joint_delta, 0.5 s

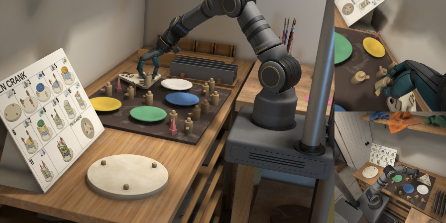R joints 27 38 -7 87 52 43 -86, 545 -205 965, 0 0 -100, 95 31 0, 20, tips 13 21 104, 19 55 105, 3 54 105. Torso joints 589. Base. Camera -5 1542 1589, 24 -89 -39, -96 -28 6

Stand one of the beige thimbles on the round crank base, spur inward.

R446371560650468521428485t501516495i499488496m500496499 B500500500
